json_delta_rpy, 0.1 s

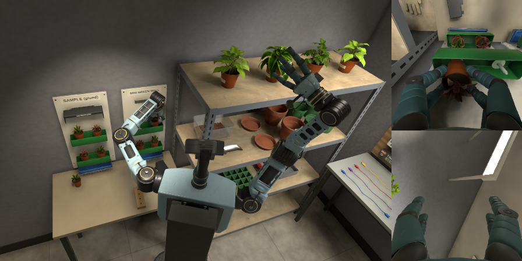R 168 -193 1058, 53 78 33, -65 13 75, 112, tips 19 -66 131, 19 66 131, -19 66 131, -19 -66 131. L 602 349 353, 26 14 -96, -52 85 -2, 30, tips 19 23 130, 19 -23 131, -19 -25 131, -19 24 131. Base. Camera -650 2 1421, 75 5 -66, 16 -98 11

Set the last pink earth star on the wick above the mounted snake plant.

{"left": {"position": {"x": 0.1, "y": 0.1, "z": -0.3}, "grip": 0.13}}
